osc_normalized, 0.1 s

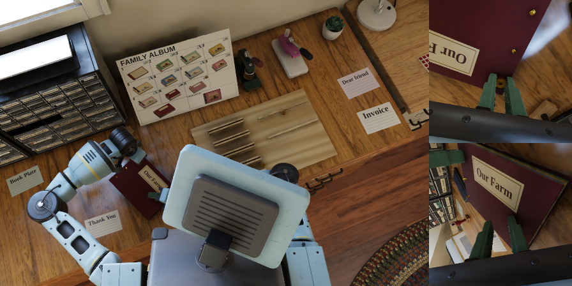R 374 211 51, 25 75 -61, -19 -58 -79, 25. L 527 286 41, 0 0 -100, 60 80 0, 15. Base. Camera 98 0 1435, 32 -1 -95, -4 -100 0

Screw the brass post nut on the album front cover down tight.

[0.000, 0.000, 0.000, 0.000, 0.000, 0.000, 0.53, 0.000, 0.000, -0.002, 0.001, -0.001, 0.145, 1.00, 0.000, 0.000, 0.000]
